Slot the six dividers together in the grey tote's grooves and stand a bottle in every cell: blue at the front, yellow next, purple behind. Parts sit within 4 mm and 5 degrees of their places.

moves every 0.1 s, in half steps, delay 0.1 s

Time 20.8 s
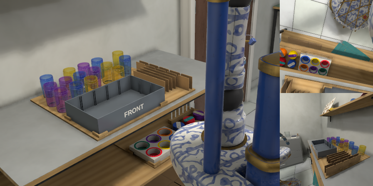C525 R582634593500600500412500452142t500418647i571541647m429541647e568546517

hold
R500498500t500506500i495497500m505497500
R500496500t500512500i490494500m510494500
Rt500511500i490494500m510494500
Rt500509499i491495499m509495499
Rt500506500i491495500m509495500
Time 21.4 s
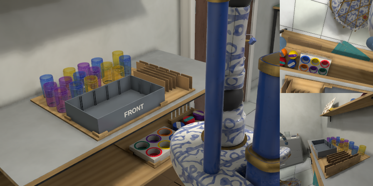C525 R582633593500600500412500452127t500429647i562536647m438536647e568546517

Rt500505500i490495500m510495500
Rt500506500i490494500m510494500
Rt500507500i490494500m510494500
R500498500t500508500i490494500m510494500
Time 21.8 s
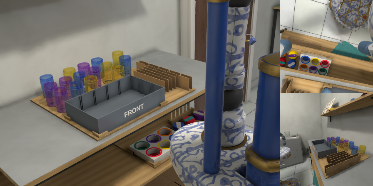C525 R582633593500600500412500452105t500436647i551530647m449530647e568546517

R500490500t500508500i490494500m510494500e500490500
R500476500t500508500i490494500m510494500e500476500
R500460500t500508500i490494500m510494500e500464500
R500448500t500509500i489494500m511494500e501458498
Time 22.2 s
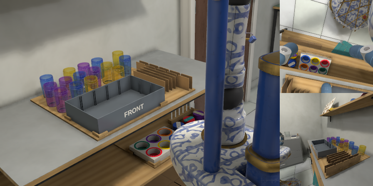C525 R582631593500600500412500452081t500446647i539523647m461523647e568543517

R500448500t500510500i489494500m511494500e501456498
R500454500t500512500i489494500m511494500e500456500
R500458500t500512500i489494500m511494500e500458500
R500460500t500512500i489494500m511493500e500458500
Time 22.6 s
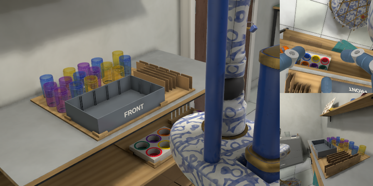C525 R582620593500600500412500452054t500458647i527516647m473516647e568534516

R500464500t500513500i495497500m505497500e499458502
R500476500t500513500i495497500m505497500e500462506
Rt500512500
Rt500505498i490494496m510494496
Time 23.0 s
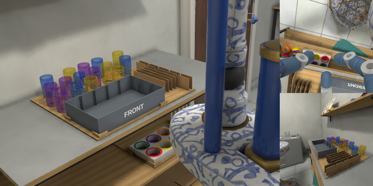C525 R582613593500600500412500452030t500473647i518511647m482511647e568525517

Rt500501500i499499500m501499500
Rt500502500i501500500
Rm496502501
B501499501
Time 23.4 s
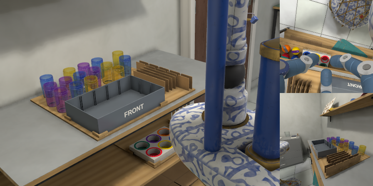C525 R582613593500600500412500452020t500479646i514508646m486508646e568525517

B506495505
B515489511
R501500504 B524483518
B531477524
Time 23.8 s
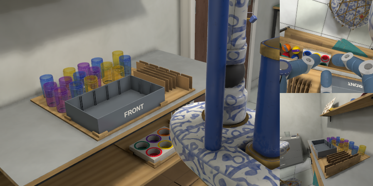C525 R582612596500600500413500451021t500481647i516509647m484509646e568525520

B537473529
B542469532
B545467534
B547466536
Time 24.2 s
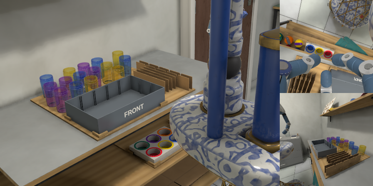C525 R577613616500600500417500444021t500481647i516509647m484509646e570525539

B547467536
B545468534
B540471531
B535475527
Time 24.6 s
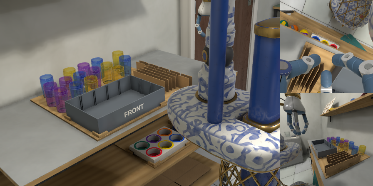C525 R568613641500600500424500435021t500481647i516509647m484509646e569525563

B528479522
B520485516
B512491509
hold
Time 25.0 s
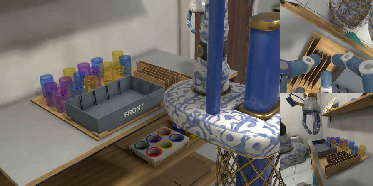C525 R561613656500600499428500430021t500481647i516509647m484509646e567525578

hold
hold
hold
hold
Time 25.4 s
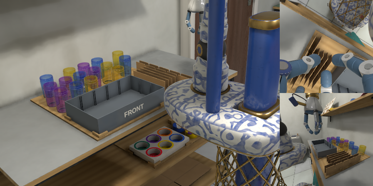C525 R560613656500600500429500430021t500481647i516509647m484509646e567525579

R500488500
R499480502
R492494512
R483518522
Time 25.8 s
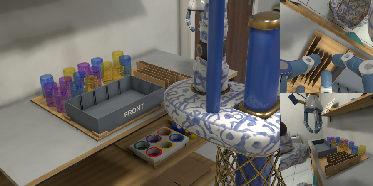C525 R560610657500600500429500430021t500481647i516509647m484509646e567525579

R468546541
R456566555
R448578566
R446584570
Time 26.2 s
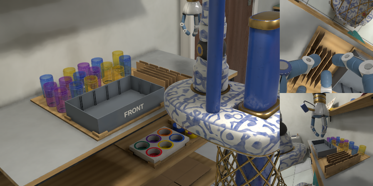C525 R554619664500600499429500430021t500481647i516509647m484509646e563525590

R445586571
R445588571
R445588571
R445586571502502501500
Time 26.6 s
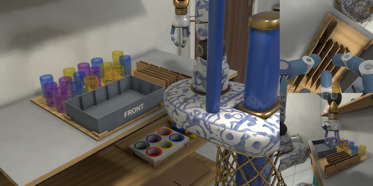C525 R542637679501600498429499430021t500481647i516509647m484509646e553531612

R445586571
R445586571
R447582568
R451574561
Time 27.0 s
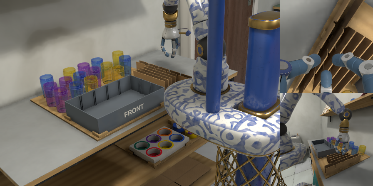C525 R530656694501600498428499430021t500481647i516509647m484509646e543544632

R467558543
R483540522
R494520508
hold
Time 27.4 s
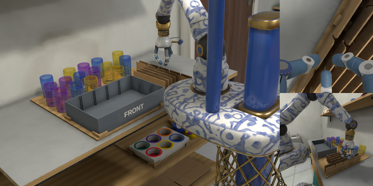C525 R523669703500600498428499430021t500481647i516509647m484509646e538555643

hold
hold
hold
R497512501
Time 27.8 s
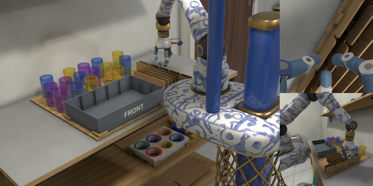C525 R523670704500600499428499430021t500481647i516509647m484509646e538556643

R496524502
R496530502
R500530500t500503500i497499500m502499500
R500528500t500505500i496498500m504498500
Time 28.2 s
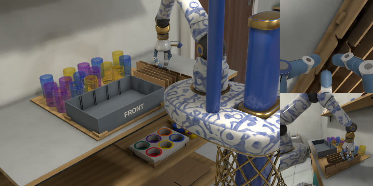C525 R522674704500600499428499430021t500481647i516509647m484509646e537558645

R500524500t500505500i496498500
R500514500t500505500i495497500m504498500
Rt500505500i495497500m504498500
Rt500505500i495497500m504498500
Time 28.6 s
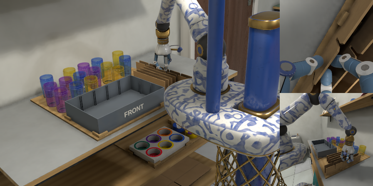C525 R522679704500600499428499430012t500487647i512507647m487507646e537561647

Rt500505500i495497500m504498500
Rt500500499i500499500m505497500
Rt500499499i500499499
Rm505496499
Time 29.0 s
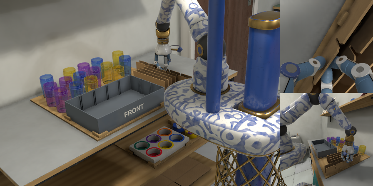C525 R522679704500600499428499430005t500490647i509506648m491506647e537561647

Rt500507497i492495496m505496496
Rt500516493i482490489m514491490
R500498500t500522488i475485482m521487483
R500484500t500522486i476484480m523485480
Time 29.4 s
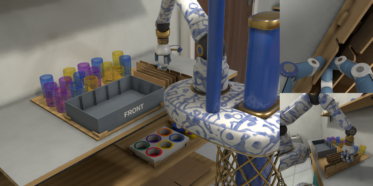C525 R522679704500600499428499430001t500490646i506504646m494504646e537561647

R501466498t500521487i477484481
R498448496m524485480
R493434493
R486410486500502500500i476485480e499454456
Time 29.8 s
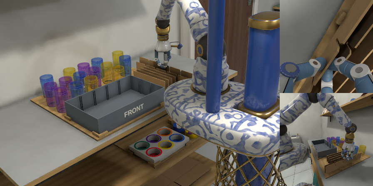C525 R522672704500600499428499430000t500491646i505504646m495504646e538557644

R480394477500506500500
R472406467498520499500
R469432464498538499500
R467464466498548499500
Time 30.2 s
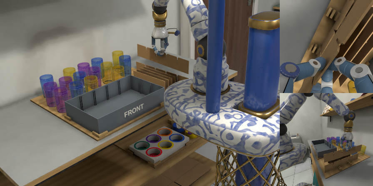C525 R518652699500600500423500436000t500491646i505504646m495504646e538547633

R472486469498550499500
R474498470497550501500
R473500472497550501500
R474500470498550499500
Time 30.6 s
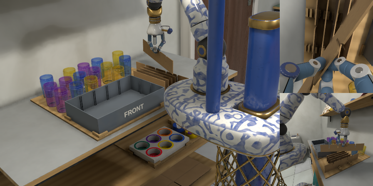C525 R512648692500600499405500467000t500491646i505504646m495504646e534543627

R474500470498550499500
R476498472497550501500
R476500472497550501500
R474500470498550499500
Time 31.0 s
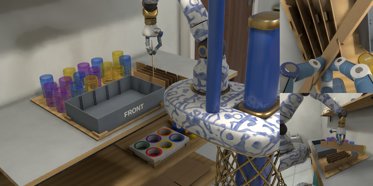C525 R506648686500600498400500504000t500491646i505504646m495504646e531542623

R473500472500550500500
R474500470499550502500e481496475
R472500469499550502500
R463500458498550499500
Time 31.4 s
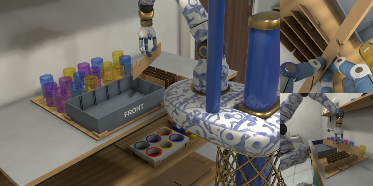C525 R501648680499600497409500541000t500491646i505504646m495504646e527541618

R452502446498548499500
R434504426500536500500
R421506410499522502500
R414508401499510502500
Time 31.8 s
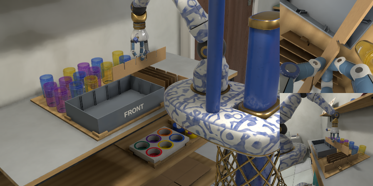C525 R490648668499600497427501569000t500491646i505504646m495504646e523540610

R413508400
R412508402
R413508403
R419508409e468512454
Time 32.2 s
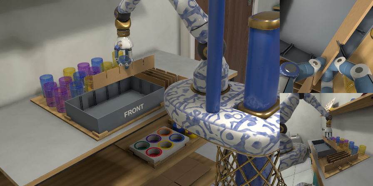C525 R472650647498600497430501572000t500491646i505504646m495504646e518540600

R429508419
R450512445
R476516472
R491510492
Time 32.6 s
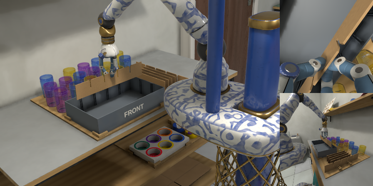C525 R457652630499600497430501572000t500491646i505504646m495504646e512543592

hold
R500500500500500500500
hold
hold
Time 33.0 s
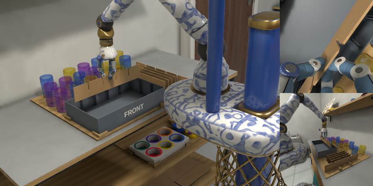C525 R456654629498600497430501572000t500491646i505504646m495504646e511544592

R499508504498500499500
R498516506496498499500
R498518503496498499500
R501516503
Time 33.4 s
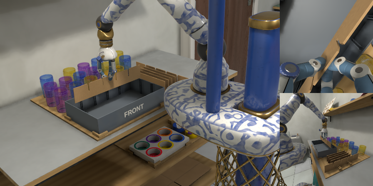C525 R455656629499600496430502571000t500491646i505504646m495504646e509545593

R505514503
R505512503
R503512502501500498500
R500512500502500497500
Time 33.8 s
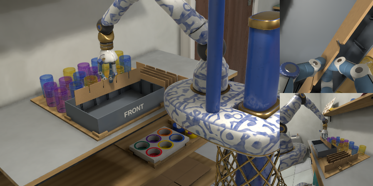C525 R456659630499600495430503571000t500491646i505504646m495504646e508546594

R498514499504500498500
R498516499504500498500
hold
hold
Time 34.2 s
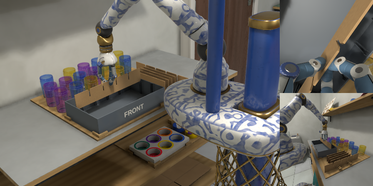C525 R455662629501600497430503571000t500491646i505504646m495504646e506548593

R502500501
hold
Rt500516491i481488486m518489486
R501502503t500505497i493496496m507496496
R501504503t500499500i501500500m499500500
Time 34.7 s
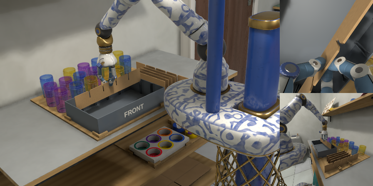C525 R455662629501600497430503571000t500491646i505504646m495504646e506548593

R502502501t500499500i501500500m499500500
Rt500499500i501501500m498501500
R502496501t500498499i501501499
R502494501t500495499i505503499m494503499
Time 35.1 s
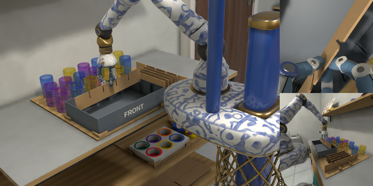C525 R455663629501600497430503571004t500488647i507506647m493506646e505548593

R500484500t500488500i512506500m488506500
R500476500t500484500i516508500m484508500
R500470500t500483501i517509501m483509501
R500466500499500497500t500483500i517509501m483509501
